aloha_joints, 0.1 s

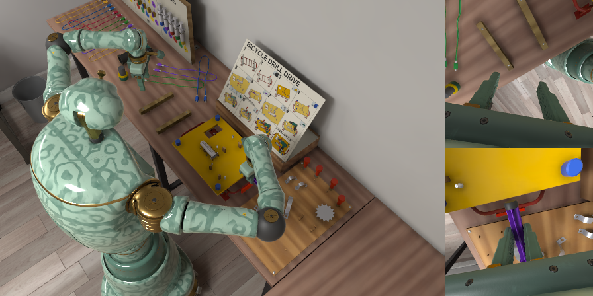R joints 92 57 -96 110 116 -100 0, 444 -274 113, 0 0 -100, 99 -10 0, 16. L joints 103 66 -88 118 138 -119 43, 405 302 227, 0 0 -100, -78 -63 0, 60. Torso joints 362. Base. Camera -129 -698 1349, 39 40 -83, 72 -70 0
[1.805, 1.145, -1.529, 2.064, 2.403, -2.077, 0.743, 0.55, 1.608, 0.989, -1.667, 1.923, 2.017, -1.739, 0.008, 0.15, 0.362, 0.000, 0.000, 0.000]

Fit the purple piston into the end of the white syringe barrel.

[1.805, 1.146, -1.528, 2.064, 2.403, -2.076, 0.742, 0.55, 1.627, 0.875, -1.684, 1.978, 2.022, -1.740, 0.177, 0.09, 0.362, 0.000, 0.000, 0.000]
